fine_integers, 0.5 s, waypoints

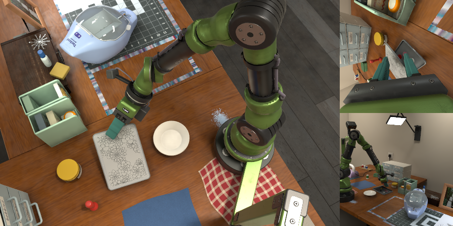R 355 92 847, 36 55 -75, -2 -80 -60, 41. Camera 115 317 1649, 13 -36 -92, -95 -32 -1
35464,9239,84695,-24689,1696,-4478,4140

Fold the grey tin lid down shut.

36748,7647,79875,-24127,3610,-4015,4137
